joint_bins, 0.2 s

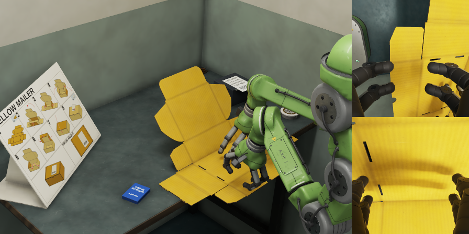R joints -19 -11 67 47 30 -107 -38, 549 -56 834, 24 0 -97, -1 100 0, 126, tips 18 -74 147, 18 74 147, -18 74 146, -18 -74 147. L joints -17 -26 33 114 44 -129 -117, 410 105 858, 31 -6 -95, 95 1 31, 46, tips 18 31 131, 18 -31 131, -18 -31 131, -18 31 130. Torso joints 698. Base. Camera -433 1244 1876, 61 -61 -50, -70 -72 3

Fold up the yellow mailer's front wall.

136 158 122 95 149 103 133 255 128 128 128 128 128 128 128 128 128 128 128 128 82 128 115 129 83 156 150 94 128 128 128 128 128 128 128 128 128 128 128 128 128 128 128 128
